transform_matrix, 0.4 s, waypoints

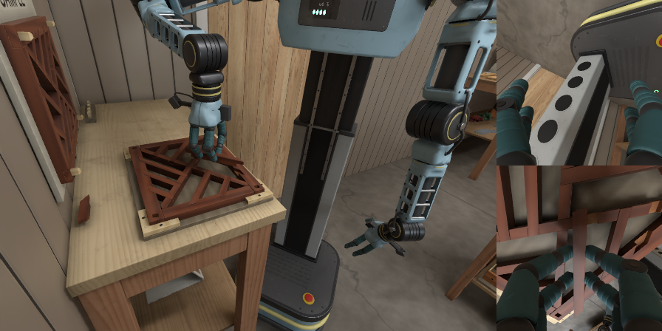R 345 -207 933, -3 -1 -100, -99 -14 3, 9, tips 19 -12 131, 19 13 131, -19 12 131, -19 -13 131. L 26 232 562, -51 -32 -80, 84 -37 -39, 112, tips 19 66 131, 19 -66 131, -19 -66 131, -19 66 131. Base. Camera 780 83 1220, -78 -33 -52, -43 90 6
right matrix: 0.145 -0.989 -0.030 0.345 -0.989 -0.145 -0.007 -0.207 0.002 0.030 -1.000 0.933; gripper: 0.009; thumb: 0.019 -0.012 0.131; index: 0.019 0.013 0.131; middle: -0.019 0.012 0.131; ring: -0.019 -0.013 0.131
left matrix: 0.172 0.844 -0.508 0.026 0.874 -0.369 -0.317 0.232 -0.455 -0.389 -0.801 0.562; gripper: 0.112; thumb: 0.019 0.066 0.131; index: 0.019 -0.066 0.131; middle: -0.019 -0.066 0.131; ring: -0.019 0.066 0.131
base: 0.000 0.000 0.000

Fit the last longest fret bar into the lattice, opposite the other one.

right matrix: 0.027 -0.999 -0.041 0.333 -1.000 -0.027 -0.002 -0.203 0.001 0.041 -0.999 0.924; gripper: 0.000; thumb: 0.019 -0.002 0.126; index: 0.019 -0.004 0.123; middle: -0.019 -0.005 0.123; ring: -0.019 0.003 0.124
base: 0.000 0.000 0.001
